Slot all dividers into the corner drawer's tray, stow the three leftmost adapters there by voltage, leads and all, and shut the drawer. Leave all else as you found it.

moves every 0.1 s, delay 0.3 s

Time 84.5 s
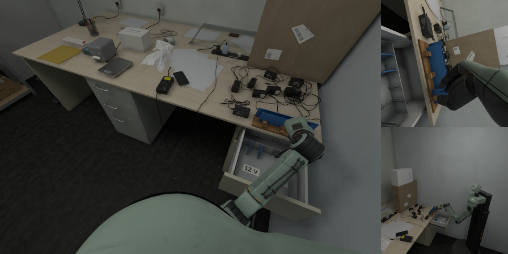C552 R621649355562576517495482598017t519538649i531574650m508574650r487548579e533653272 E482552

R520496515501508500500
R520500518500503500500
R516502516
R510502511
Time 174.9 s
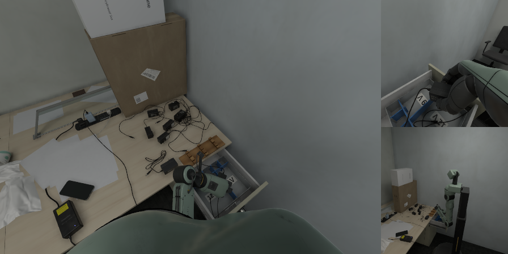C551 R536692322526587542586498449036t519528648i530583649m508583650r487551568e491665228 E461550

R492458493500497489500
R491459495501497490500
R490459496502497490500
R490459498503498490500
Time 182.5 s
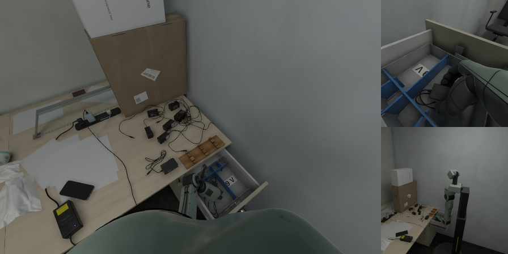C551 R533745333512588546578521440051t519521648i531590650m508592650r487548578e491665241 E461550

R500461500
R500457501
R500456501
R500462500
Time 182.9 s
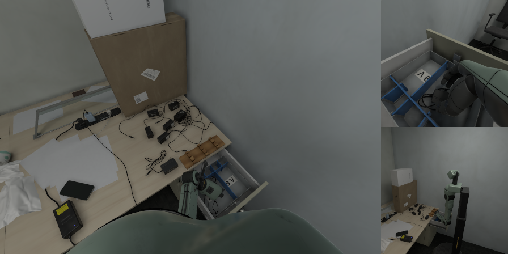C551 R533734333512588546578521440050t520521648i531590650m508591650r487548579e491665238 E461550

R500471500m500499500
R501484499498497501500t500504500i500496500m500496500
R501495497496494502500m500495500
R502501494493490504500t500504500i500496500m500495500
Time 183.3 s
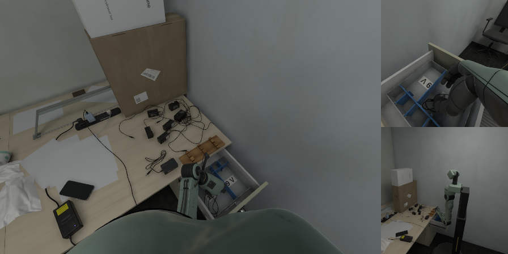C551 R533715333512588546578521440050t520521648i531590650m508591650r487548580e491665237 E461550

R503502492491487505500t500504500i500496500m500496500
R502502491490486505500
R502502491490486505500t500503500r500500499
R502502491491485505500t500499500i500500501r500501500
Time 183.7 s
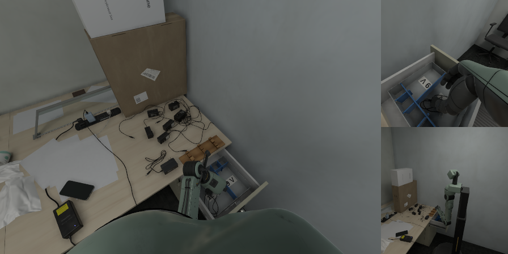C551 R533711331504591541582520447042t520525648i531586650m508586650r487548580e490665237 E461550

R502503491492485506500t499500500i500500501
R502503490492485506500t500506499i500497499m500497499r500500499
R502502491492485505500t500501500i500500499m501500500r500499500
R502502491493484505500m500501500
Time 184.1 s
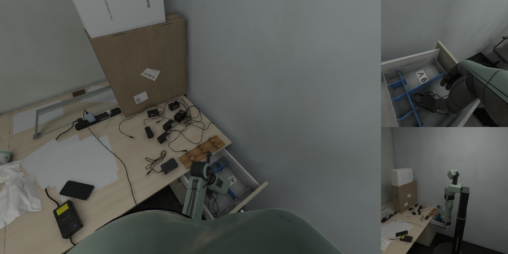C551 R534712327489596526591520463037t520528649i531584650m508584650r487548579e490665236 E461550

R502503491494484505500r500500501
R502503491494484505500
R502503491494484505500
R501503491495483505500
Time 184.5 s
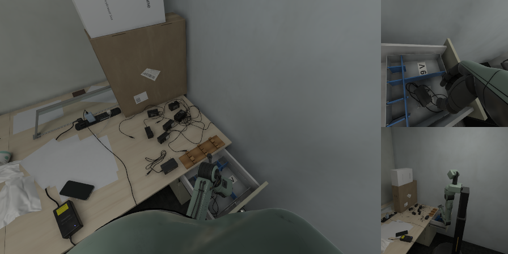C551 R534714322476596510595526483035t520529648i531583650m508583649r487548579e490665237 E461550

R501503490496483505500
R501503490496483505500
R501503490497483505500
R501503491497483505500
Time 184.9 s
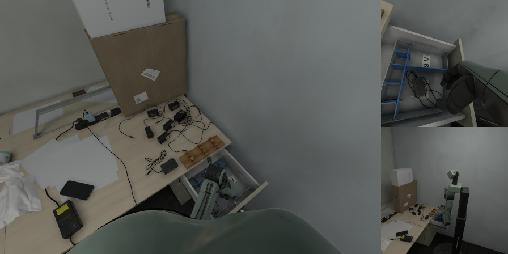C551 R534715317467594495594533505037t519528648i531584650m508584649r487548580e489665237 E461550

R500503491498483505500
R500503490498483504500
R501503489499483504500
R500503490499482504500
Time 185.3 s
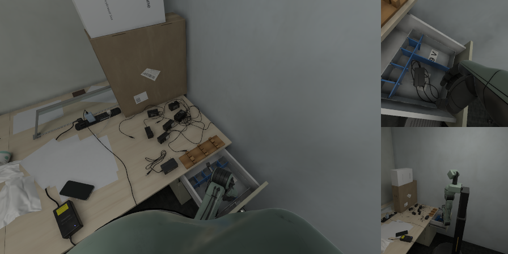C551 R534716312463591480587541528037t519528648i531584650m508584649r487548580e489665237 E461550

R500503490500482503500
R500503490500483503500
R500503490501483503500
R500503491501484503500
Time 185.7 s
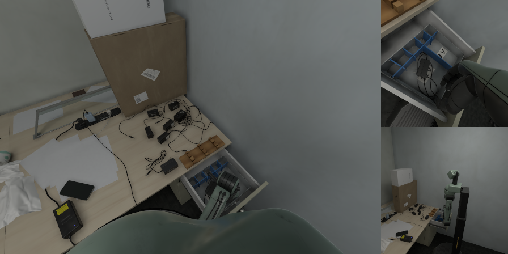C551 R535718307464588468573547549037t519528648i531584650m508584649r487548580e488665236 E461550

R500502492501487502500
R500502494500491501500
R499501497500494501500
R499500499
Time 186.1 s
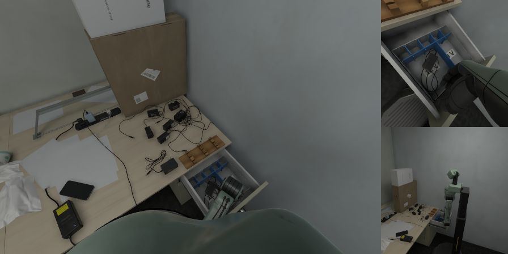C551 R535719302470587461555550567037t519528648i531584650m508584649r487548580e487665235 E461550

R500500499500499500500
hold
hold
hold
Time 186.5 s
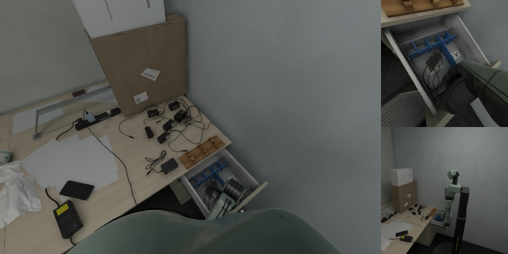C551 R535719300473587458547550573037t519528648i531584650m508584649r487548580e486665234 E461550

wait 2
R499511501t500503500i500498500m500498500
R498521502t500505500i500496500m500496500
R497525502m500496500
R497525503t500499500i500501500m500501500
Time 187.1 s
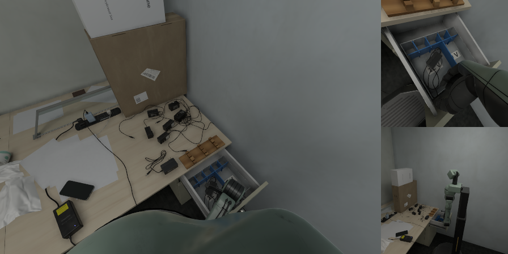C551 R535720300473587458547550573037t519528648i531584650m508584649r487548580e486665234 E461550

R498523502t500503499i500499500m500499500r500500499
R499521501t500500501r500500499
R499520501t500501500i499500500m500499500
R499520500t500505499i500498499m500497499r500500498
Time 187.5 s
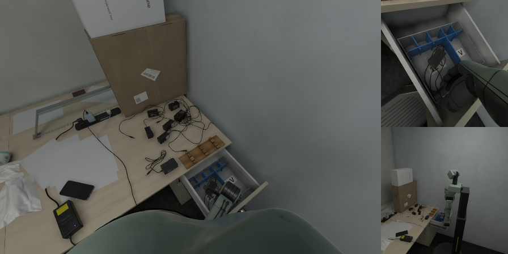C551 R534731301473586457547551572031t520532648i531581650m508582650r487548580e486665234 E461550

R500519500t500501500i500500501m500499500r500500501
R500517500t500501500i500501500m501500500r500500501
R500510500t500504499i500499500m500499500r500500499
Rt500499500i500498500m500500501r500500501
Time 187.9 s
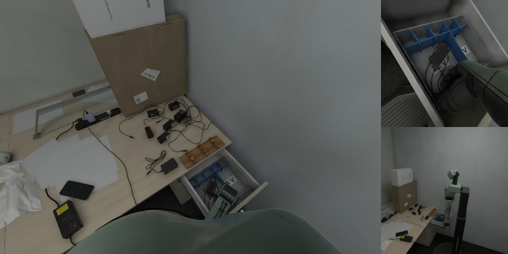C551 R533740302473586457547551572025t520535648i530580649m508579649r487548578e486665234 E461550

Rr500500501
R500501498t500498501i500500501m500500501
Rt500503501i500497500m500496500
R500501499i500494500m500494500
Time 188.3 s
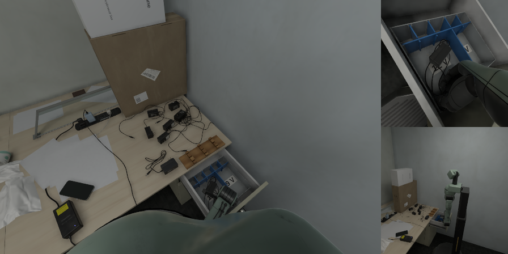C551 R533744302473587458547550573024t520536648i531579650m508579650r487548579e487665235 E461550

Rt500505500m500494500
Rt500506500i500494500m500494500
Ri500494500m500494500
Rt500505500i500494500m500494500
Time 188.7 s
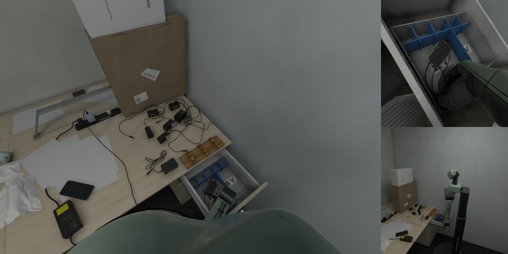C551 R534744302474587458547550573018t520538649i531575650m508575650r487548580e487665234 E461550

Rt500505500i500494500m500494500
Rt500506500i500494500m500494500
Rt500506499i500493499m500494499
Rt500506499i500493499m500494499
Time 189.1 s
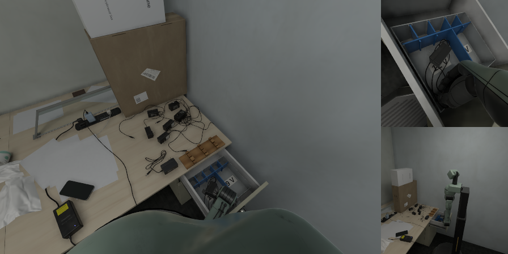C551 R533744302474587458547550573007t520543649i531569650m508568650r487548580e487665234 E461550

Rt500506500i500493499m500495500
Rm500496500
Rt500505499i499497499m500498499
Rt501510496i498495498m499494497r500501498
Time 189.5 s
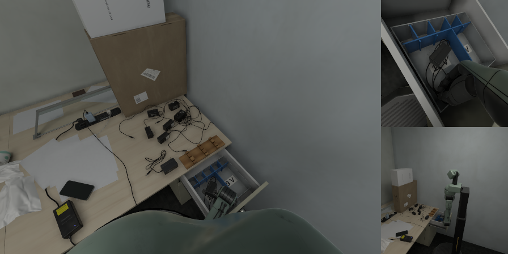C551 R533744302474587458547550573000t520547649i531562651m508561650r487548580e487665234 E461550

Rt501515495i498494498m499491496r500500496
Rt501516495i498493498m499491496
Rr500500496
Rr500500497
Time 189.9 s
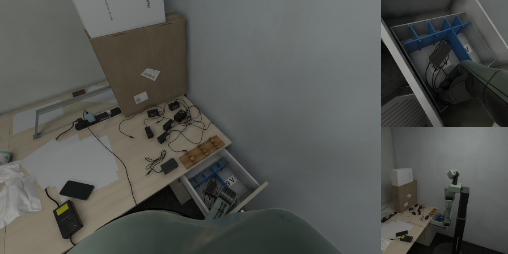C551 R533744302474587458547550573000t519550649i531559650m508560651r486549579e487665234 E461550

Rr500500497
Rr500501497
Rr500501497
R502500504r500501497
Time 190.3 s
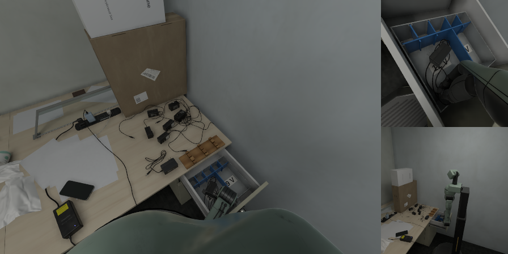C551 R533744302473587458547550573000t519551649i531558650m509560651r486548574e487665234 E461550

R506500510r500501497
R511501516t501512496i498494498m499492496r500501497
R514502521t501508497i498496499m499494497r500501498
R512507520t501507497m499495497r500501499
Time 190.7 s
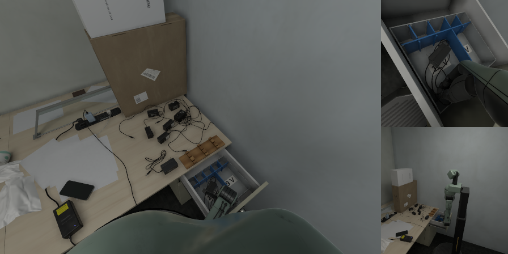C551 R534744303473587458547550573000t519551649i531559650m509560651r486550570e487665235 E461550

R508515513r500501501
R504514506t501505498i499498499m500497498r500500502
R501506502t501497499i501506501m500507499r500498505
Rt501487500i501514501m500514500r500499506
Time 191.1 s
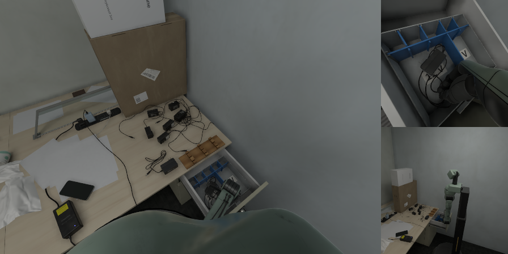C551 R539747311473586457547551572000t519550649i531559650m508560651r486551568e493665243 E461550

Rt501485500i500516501m501518500r500499507
Rt500486500i500514500m500514500r500499507
Ri499508499
Rt500497500
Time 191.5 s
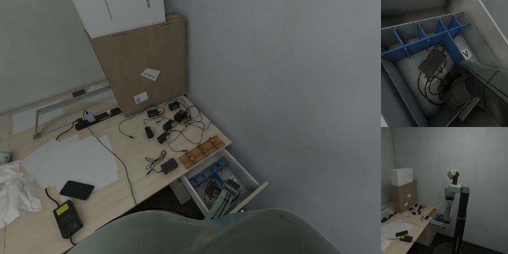C551 R540750312473586458547550573005t520544648i531567651m508569650r486550574e495665245 E461550

hold
R501497502t500498500i500503500m500502500
R503489505t500495500i500506500m500505500
R505482507t500493500i500507500m500506500
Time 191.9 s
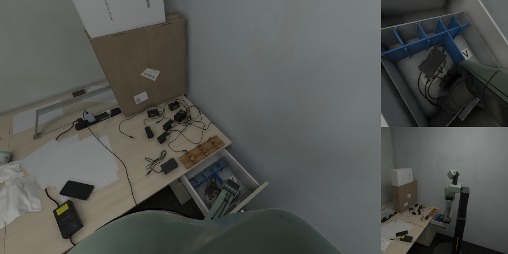C551 R540750312473587458547550573026t520533648i530578650m508579649r486549580e495665245 E461550

R504478506
R502471503t500497500
R499463499
R497459496
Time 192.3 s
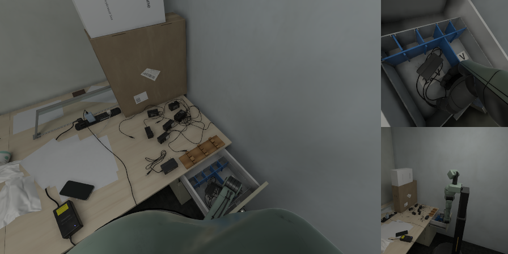C551 R541744314473587458547550573037t520528648i530584650m508584649r486549580e495665246 E461550

R497457495
R498460496
R498467497
R498475498
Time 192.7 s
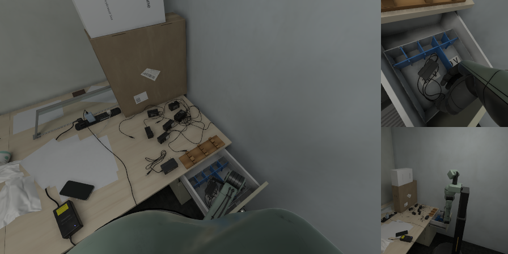C551 R541727313473587459547549573040t520527648i530586650m508585650r486549580e494665244 E461550

R499483499
R500490499
hold
R500499500
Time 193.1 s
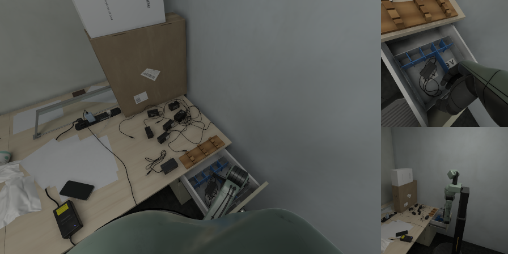C551 R540715312473587458547549573040t520526648i530586650m508585650r486549580e494665244 E461550

hold
hold
hold
hold
